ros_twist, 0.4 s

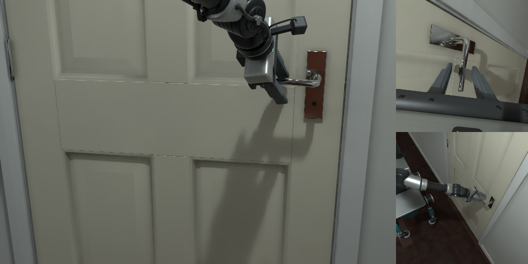R 607 560 1009, 26 74 -62, 0 -64 -77, 50. Camera 633 -491 1244, -18 93 -31, 98 19 -1

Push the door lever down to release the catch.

twist: {linear: {x: 0.000, y: 0.001, z: -0.001}, angular: {x: 0.00, y: 0.00, z: 0.00}}
gripper: {position: 0.009}
